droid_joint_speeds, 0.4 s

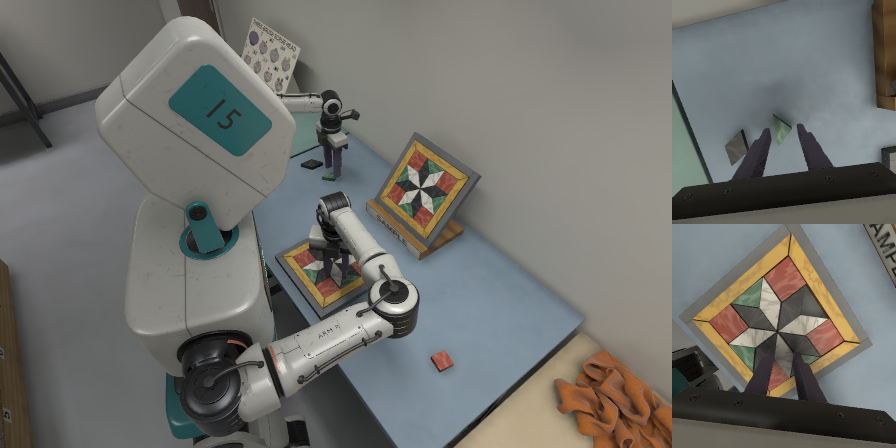R joints 90 -10 -97 89 -90 83 34, 326 129 39, 0 0 -100, 90 -43 0, 33. L joints 103 78 -112 80 94 -82 16, 429 556 46, 0 0 -100, 27 -96 0, 48. Torso joints 360. Camera 178 -481 927, 16 65 -74, 96 -26 -2

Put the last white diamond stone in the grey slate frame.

[0.00, 0.00, 0.00, 0.00, 0.00, 0.00, 0.00, 0.62, -0.10, 0.01, -0.02, 0.01, 0.00, 0.13, 0.01, 0.62, 0.000]
